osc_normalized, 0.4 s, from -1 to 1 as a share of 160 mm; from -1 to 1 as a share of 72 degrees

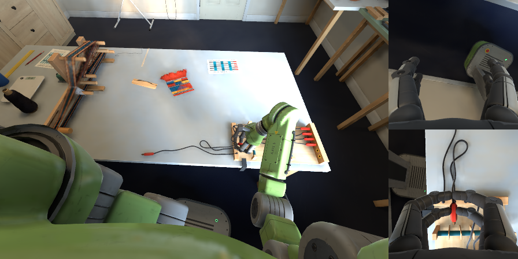R 447 -103 810, -7 41 -91, 98 19 1, 0, tips 18 -8 129, 18 6 129, -18 12 132, -18 -11 132. L 95 498 821, 0 0 -100, 37 -93 0, 126, tips 18 74 147, 18 -74 147, -18 -74 147, -18 74 147. Base. Camera 97 16 1470, 50 12 -86, 23 -97 0

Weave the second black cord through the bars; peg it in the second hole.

[0.018, -0.054, -0.066, 0.039, 0.010, 0.000, 1.00, 0.000, -0.018, 0.007, 0.000, 0.020, 0.008, 0.000, 0.025, 0.013, 0.000, -0.019, 0.012, 0.000, 0.000, 0.000, 0.000, 0.000, 0.000, -1.00, 0.000, 0.000, 0.000, 0.000, 0.000, 0.000, 0.000, 0.000, 0.000, 0.000, 0.000, 0.000, 0.000, 0.000, 0.000]
